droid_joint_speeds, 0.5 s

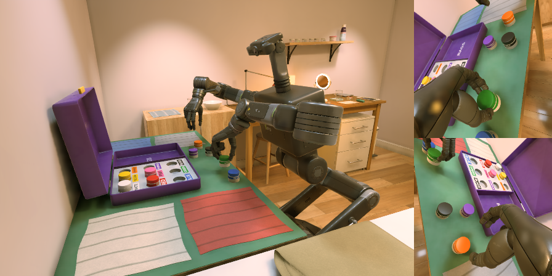R joints 127 80 -91 130 103 -67 7, 411 -243 124, 0 0 -100, 71 71 0, 61, tips 15 9 124, 24 85 125, 6 85 125, -10 40 67, -22 39 60. L joints 124 49 -98 139 76 -57 49, 384 63 67, 0 -1 -100, -65 76 -1, 34, tips 15 -22 124, 24 -71 125, 6 -71 125, -10 -41 57, -21 -40 52. Torso joints 130. Base. Camera 711 907 440, -28 -91 -31, -95 31 -4

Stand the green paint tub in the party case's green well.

[0.00, 0.00, 0.00, 0.00, 0.00, 0.00, 0.00, 0.36, 0.000, 0.000, 0.000, 0.000, 0.000, 0.000, 0.000, 0.000, 0.000, 0.000, 0.000, 0.000, 0.000, 0.000, 0.000, 0.12, -0.14, 0.07, -0.50, 0.33, -0.06, -0.28, 0.80, 0.000, 0.000, 0.000, 0.000, 0.000, 0.000, 0.000, 0.000, 0.000, 0.000, 0.000, 0.000, -0.001, -0.003, -0.003, 0.000, 0.000, 0.000, 0.000]
